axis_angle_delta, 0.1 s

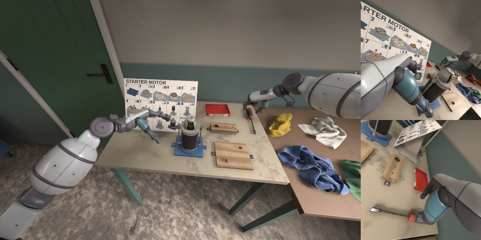R 886 -371 91, 21 -6 -97, 37 93 2, 30, tips 19 23 153, 22 93 155, 9 54 87. L 632 133 147, -10 -88 -47, -99 14 -5, 119, tips 21 14 152, 34 -130 154, 9 -130 155. Base. Camera 206 8 610, 72 7 -69, 9 -100 0

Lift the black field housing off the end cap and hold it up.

right position: -5.3 2.5 0.6; rotation: 0.45 0.57 -0.69 9.0; gripper: 3.0; thumb: 0.2 0.0 0.0; index: 0.0 0.0 0.0; middle: 0.0 0.0 0.4
left position: 0.3 -2.5 0.5; rotation: -0.83 0.27 0.49 11.5; thumb: 0.0 0.0 0.0; index: 0.0 0.1 0.0; middle: 0.0 0.0 0.0
base: 0.0 0.0 0.0
